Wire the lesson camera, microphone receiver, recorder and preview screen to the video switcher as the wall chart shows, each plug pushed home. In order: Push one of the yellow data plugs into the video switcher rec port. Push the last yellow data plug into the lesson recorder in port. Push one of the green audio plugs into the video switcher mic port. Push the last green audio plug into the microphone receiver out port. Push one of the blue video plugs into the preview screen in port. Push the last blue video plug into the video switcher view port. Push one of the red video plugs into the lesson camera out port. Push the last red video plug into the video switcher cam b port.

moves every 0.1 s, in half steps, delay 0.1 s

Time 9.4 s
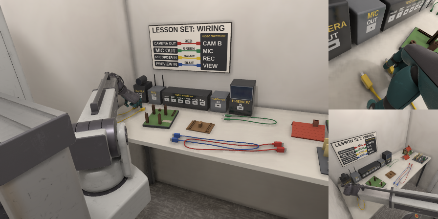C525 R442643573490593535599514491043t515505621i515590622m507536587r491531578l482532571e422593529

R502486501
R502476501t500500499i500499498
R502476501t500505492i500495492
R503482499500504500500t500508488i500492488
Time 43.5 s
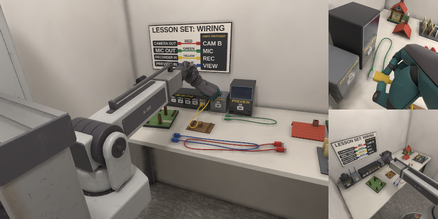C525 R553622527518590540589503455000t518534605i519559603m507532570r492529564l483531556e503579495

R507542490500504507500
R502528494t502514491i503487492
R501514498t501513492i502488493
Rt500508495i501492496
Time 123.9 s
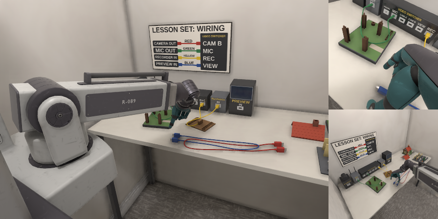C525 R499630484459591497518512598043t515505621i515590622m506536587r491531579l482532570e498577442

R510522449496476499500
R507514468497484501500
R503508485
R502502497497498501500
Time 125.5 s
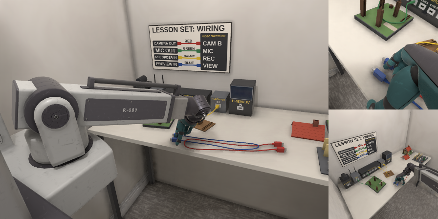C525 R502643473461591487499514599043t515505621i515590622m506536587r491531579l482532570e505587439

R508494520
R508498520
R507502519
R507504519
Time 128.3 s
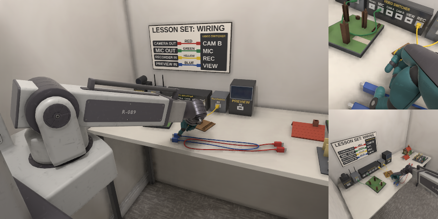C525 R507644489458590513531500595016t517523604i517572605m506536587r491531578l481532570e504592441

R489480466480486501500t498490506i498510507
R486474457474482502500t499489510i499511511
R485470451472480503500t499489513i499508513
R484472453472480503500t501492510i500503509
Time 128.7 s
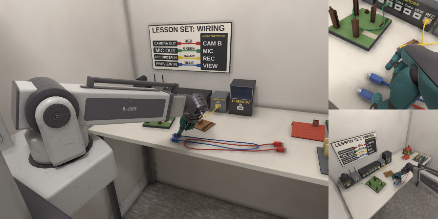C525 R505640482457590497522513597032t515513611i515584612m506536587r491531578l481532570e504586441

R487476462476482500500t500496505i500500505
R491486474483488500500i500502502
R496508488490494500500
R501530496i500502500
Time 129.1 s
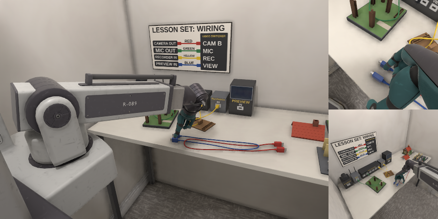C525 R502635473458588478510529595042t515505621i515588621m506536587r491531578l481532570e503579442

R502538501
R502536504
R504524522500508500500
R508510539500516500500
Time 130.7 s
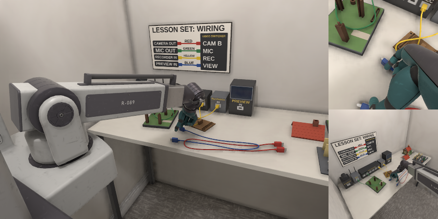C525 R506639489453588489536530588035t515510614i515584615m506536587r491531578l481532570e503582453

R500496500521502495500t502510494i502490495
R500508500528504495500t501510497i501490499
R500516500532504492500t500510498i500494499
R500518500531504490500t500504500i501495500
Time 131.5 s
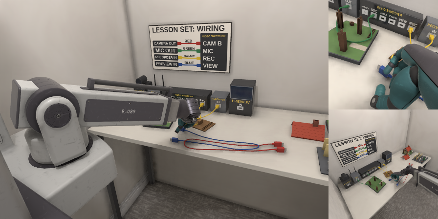C525 R506641491463590523540493591009t517527604i518566605m506536587r491531578l481532570e497591438

Rt500502499i500496498m500500499r500500498l501500500
Rt500500499i499500500m500501500r500500499
R500502500t500501500i500501500m500500501
Rm500500501
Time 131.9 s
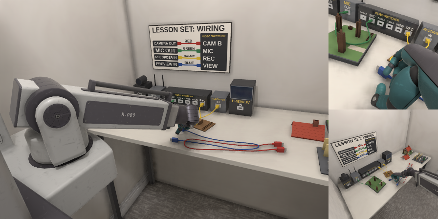C525 R506642491465589530541486590006t517529603i518564605m506537586r491531578l482532570e496593436

hold
hold
R501500503
hold
R501502503
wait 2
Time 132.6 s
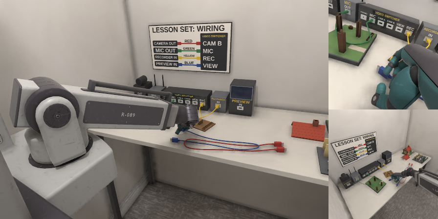C525 R506642491465589530541486590006t517530604i518565605m506536587r491531578l482532570e496593436

hold
R493514514504514498500
R488530525508526496500
R490534518508520496500
R498530506508508496500
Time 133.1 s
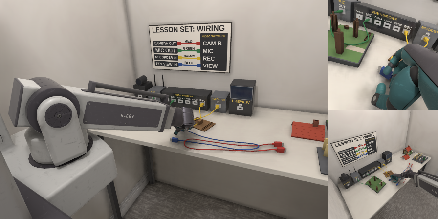C525 R504645494470589535549483585006t517530604i518565605m506536587r491531578l482532570e491597437

R505520503504502498500
R508506506
R509496511509500494500
R513492516519500489500
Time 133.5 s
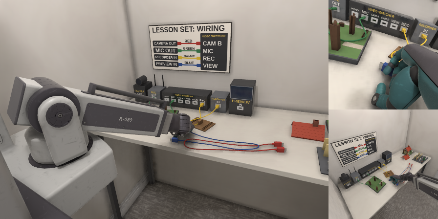C525 R505650495473588539552479583006t517530604i518565605m506536587r491531578l482532570e490601437

R518494517519500489500
R521496519513500492500
R520500521501500498500
R518502520492500504500
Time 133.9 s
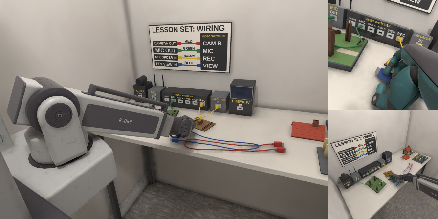C525 R508648499479585549549466580006t517530604i518565605m506536587r491531578l482532570e491604437

R516504516492500504500
R514506512495500504500
R514502512
R513500513
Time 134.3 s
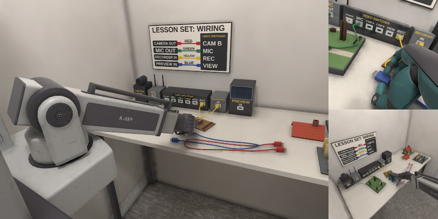C525 R511649502476586545550471582006t517530604i518565605m506536587r491531578l482532570e495604442

R509502511497500501500
R507502507493500503500
R505504503486500510500
R503508502478500514500t500498500i499502500
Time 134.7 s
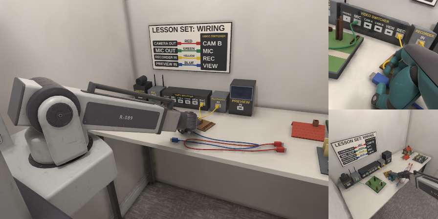C525 R513649504475587543550474582006t517530604i518565605m506536587r491531578l482532570e497603444

R503508502477502513500
R503508502481502511500
R503506502483500510500
R502504501484500509500
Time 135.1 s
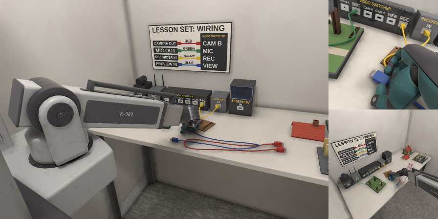C525 R513651504467590530553491584008t517528604i518567605m506536587r491531578l482532570e501600449

R502502501489500505500
hold
hold
Rt500502500i500499500
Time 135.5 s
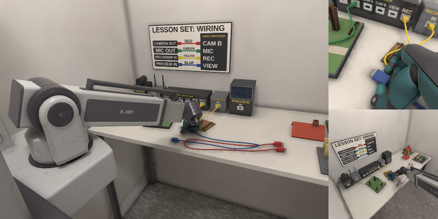C525 R513651504463590523553500585009t517528604i518567605m506536587r491531578l482532570e502598452

Rt500505500i501495500
hold
Ri501495499
Rt501504498i501494497m500500498r500500499
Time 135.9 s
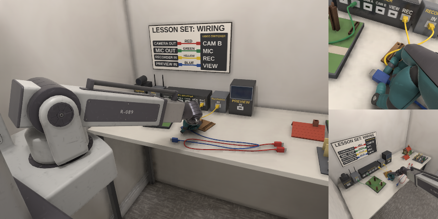C525 R513651504463590523553500585005t517531604i518565605m506536587r491531578l482532570e502598452

Rt501511494i502489493m500498496r500499496l501500497
Rt502516491i503484490m500498496l502499496
Rt501512494i502488493m500498496r500499496
Rt501507497i501493497m500498496r500499496l502500496
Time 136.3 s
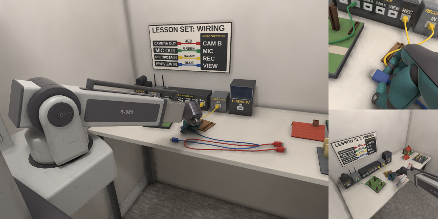C525 R513651504463590523553500585002t517532604i519563604m506535584r491531575l482532567e502598452

Rm500498496r500499496l501499496
Rm500499496r500499496l501499496
Rm500499496r500499496l501499496
Rm500499496r500499496
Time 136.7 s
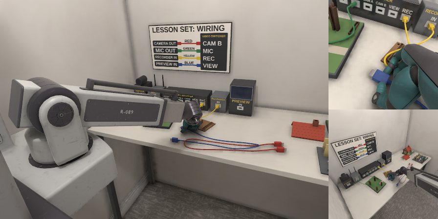C525 R513651504463590523553500585001t517532604i518563604m507533579r492529572l483530562e502598452

Rm500499496r500499496l500500498
Rm500499496r500499496l500500498
hold
R502496501m500500497r500500496l500501499
R502490501
R500484500
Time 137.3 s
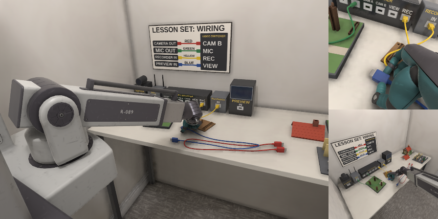C525 R513651504463590523553500585001t517532604i518563604m507531573r492528566l483530558e502598452

R500480500m500501498r500501498l501500500
R502476501
R502476501
R502474501
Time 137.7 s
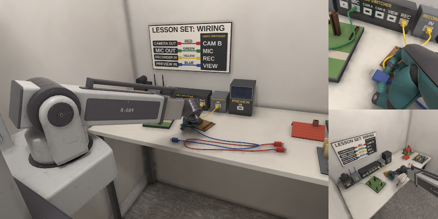C525 R513647504463590523553500585001t517532604i518563604m507532570r492529565l483531557e502594452

R502476501
R501486498
R501496498
hold
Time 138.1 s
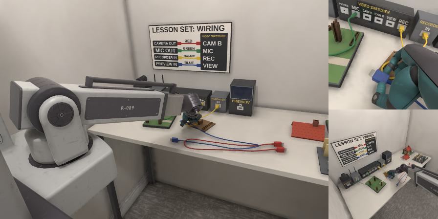C525 R513642504463590523553500585001t517532604i518563604m507533570r492529564l483531556e502590452

hold
R507490500502504501500
R513476499502510501500
R521456497499518502500
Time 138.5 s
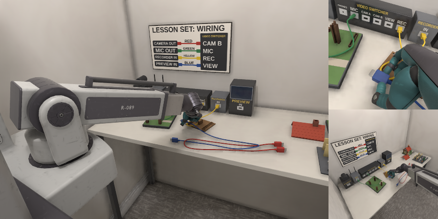C525 R514640504463590525555500584001t517532604i518563604m507533570r492529565l483531556e502590451

R529440496499524502500
R539432492499530502500t501508496i501492496r499500498
R545430494501534503500t501510495i502490495
R551438496501536503500t501511494i502489494
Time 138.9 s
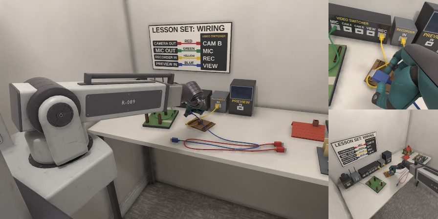C525 R521627503467589531570501571001t517532604i518563604m507533570r492529564l483531556e502580450

R554450498499538502500t501513493i502487493
R560466500499538502500t502515492i503486492l500500501
R564478502499536502500t502516491i503485491
R565484503499536502500
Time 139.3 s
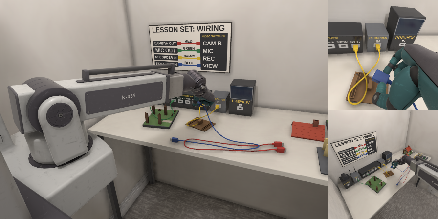C525 R534617502475589539587503549000t517532604i521562604m507533570r492529564l483531556e504570450

R565486503500538500500
R567488504500538500500
R567490504499538502500
R566498506499538502500
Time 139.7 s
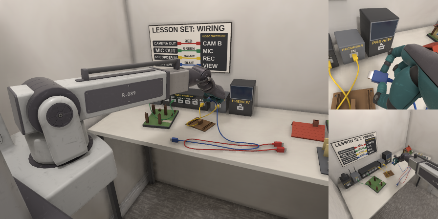C525 R548614503485588544597504524000t516533604i525562604m507533570r492529564l483531556e509567455

R565510510499536502500t504516491i497485491
R565526515499534502500
R564540519499534502500
R563550521496534502500
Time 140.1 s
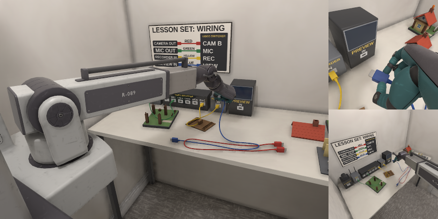C525 R563616505495588547600507497000t517533605i518563604m507533570r492529564l483531556e517568462

R562556523496534502500
R556554524499532502500
R549548521499526502500
R536534515499520502500
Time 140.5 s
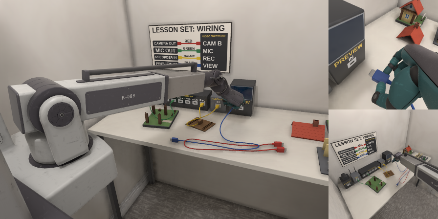C525 R576627510505589546596509474000t518532605i518562604m507533570r492529564l483531556e526577474

R523522508497512501500
R512512503497506501500t503514492i503487493
Rt502509495i501492496r500500498l501500500
Rt502507496i501494497
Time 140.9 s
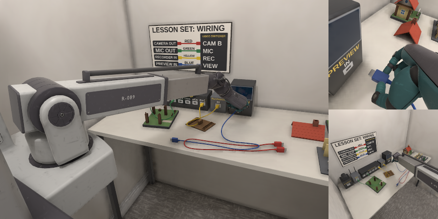C525 R580631512507589545594509466000t519532605i520562604m507533570r492529564l483531556e530581479

Rt501507496
Ri501493497
hold
R502506504
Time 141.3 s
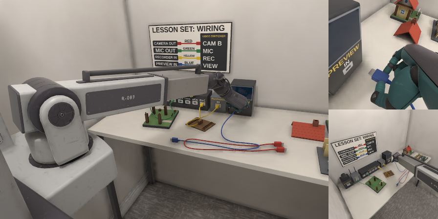C525 R580631512507589545594509466001t520532604i519563605m507533570r492528564l483531556e530581479

R505512511
R511520519
R515526524503500499500
R517530528
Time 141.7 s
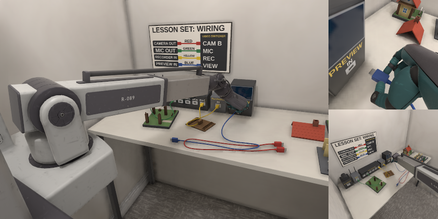C525 R582635514507589545594509466001t520532604i518563605m507533570r492528564l483531556e532584482

R515530527
R511524519
R508516513
hold
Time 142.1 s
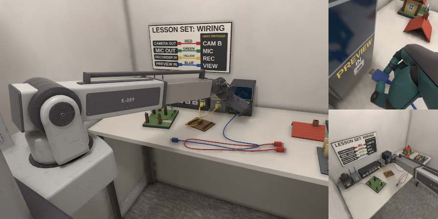C525 R584640519508589545594509466001t520532604i518563605m507533570r492528564l483531556e535589486

Rt499507496i501492496
hold
hold
hold
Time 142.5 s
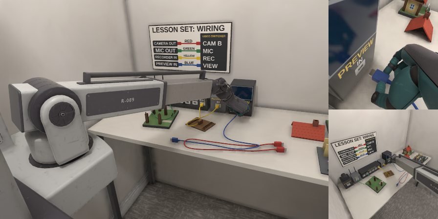C525 R585641520508589546594509466001t518532604i518563605m507533570r492528564l483531556e535590487

hold
hold
R501500498
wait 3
R507502514501500498500
R514502526
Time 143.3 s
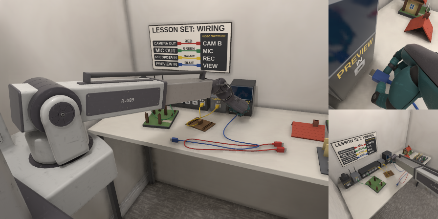C525 R585641520508589546594509466001t518532604i518563605m507533570r492528564l483531556e535590487

R512502525
R509500516
R508500513
R507500512
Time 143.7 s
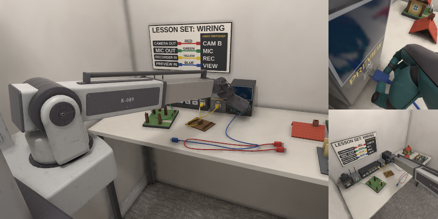C525 R587641524508588546594509466001t518532604i518563605m507533570r492528564l483531556e537591491

R504500508503500499500
Rt500507497i502491496
R502502504500500500500t501509496i502489494
Rt501511495i502488493
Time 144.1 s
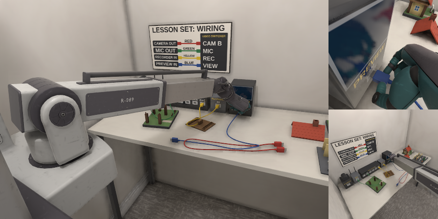C525 R588641526509588547594509466001t517532604i518563604m507533570r492528564l483531556e538591492

R501500503t502512494i503487492
Rt502516492i503484490r500501499l501500501
R501500503500504500500t503520489i504481487
R499500504501508498500i503480487
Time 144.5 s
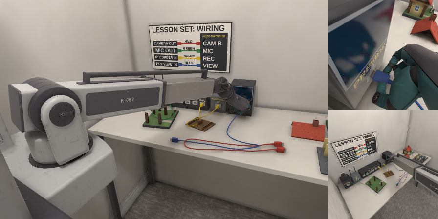C525 R588641526509588547594509466000t517532604i520562604m507533570r492528564l483531556e538591492

R502500508t503521488
R502502511501502503500
R504502512
R504502515501500503500
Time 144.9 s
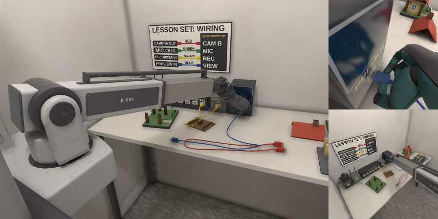C525 R588641526510588547592510462000t515532604i518562603m507533570r492529564l483531556e538591494

R506502516498500499500
R509502516498500496500
R508502517499500502500
R507502519501500506500
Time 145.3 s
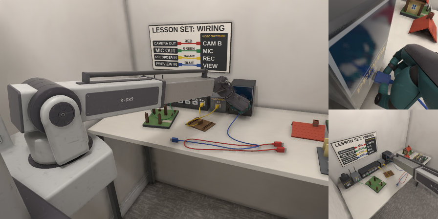C525 R589641527511588547592509461000t513533604i518562604m507533570r492529564l483531556e539591495

R505504518501500503500
R504504515498500496500
hold
R505504513500498500500
